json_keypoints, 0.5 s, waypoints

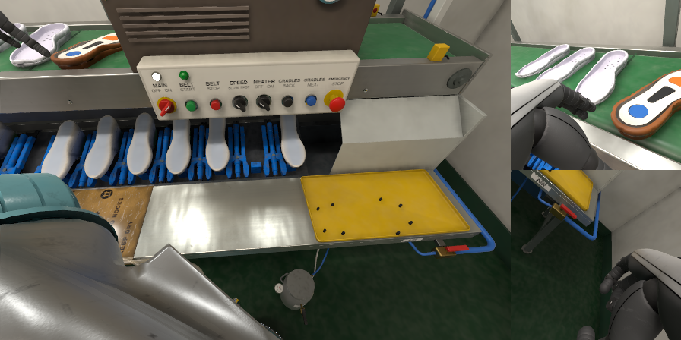R 408 -512 110, 6 -14 -99, 95 32 1, 30, tips 16 16 107, 16 78 107, 6 43 74. L 256 737 410, 48 5 -87, 6 -100 -3, 96, tips 15 12 123, 21 -106 124, 4 -106 125. Base. Head 36 50. Camera 136 45 589, 52 38 -77, 59 -81 0
{"right": {"points": [401.5, -495.7, 228.9, 384.7, -520.4, 110.0, 432.0, -504.4, 110.5], "thumb": [15.8, 15.7, 107.0], "index": [16.3, 78.0, 107.2], "middle": [6.4, 43.3, 73.8]}, "left": {"points": [198.2, 730.4, 514.9, 259.9, 679.1, 408.5, 252.7, 794.8, 411.7], "thumb": [15.1, 12.1, 122.7], "index": [21.0, -105.8, 124.2], "middle": [3.5, -106.0, 125.2]}, "base": [0.0, 0.0, 0.000], "head": [0.630, 0.872]}

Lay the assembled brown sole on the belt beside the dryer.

{"right": {"points": [401.9, -495.5, 228.7, 384.9, -520.2, 109.9, 432.4, -504.2, 110.3], "thumb": [15.7, 15.5, 106.9], "index": [16.0, 78.0, 107.0], "middle": [6.4, 43.6, 73.5]}, "left": {"points": [194.7, 728.7, 515.2, 254.8, 675.7, 408.7, 249.5, 791.6, 411.3], "thumb": [15.2, 12.8, 123.5], "index": [20.9, -105.5, 124.4], "middle": [3.6, -106.5, 126.0]}, "base": [-0.1, 0.0, 0.000], "head": [0.627, 0.872]}
